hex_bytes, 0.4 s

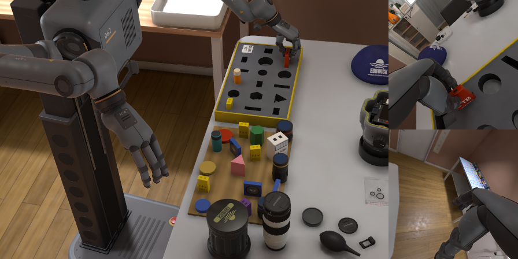R -176 917 884, -1 100 0, 64 1 -77, 96, tips 17 -13 122, 29 106 123, 6 107 125, -18 107 121. L 263 1417 1901, 3 100 0, -95 2 32, 9, tips 17 -33 123, 25 -59 124, 6 -58 125, -14 -43 56. Base. Camera 1517, -5 69 72, 100 7 0

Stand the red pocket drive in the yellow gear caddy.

8008008008008008000008008008008008008008008008008008008007FB8058A7800800800EB87E88C483C80C79282380078D82C800800800800800800
